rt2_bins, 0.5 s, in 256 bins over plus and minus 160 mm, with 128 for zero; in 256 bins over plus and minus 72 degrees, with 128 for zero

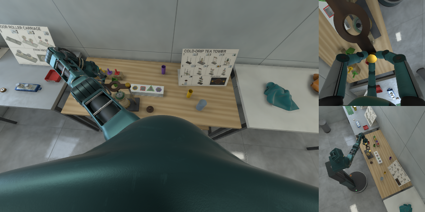R 498 391 293, 0 -1 -100, -55 83 -1, 24, tips 0 -20 151, 17 10 152, -18 11 152. Base. Camera 91 5 883, 43 2 -90, 6 -100 0

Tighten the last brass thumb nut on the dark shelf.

0 128 128 128 128 128 166 199 128 125 127 133 130 129 125 130 128 128 128 128
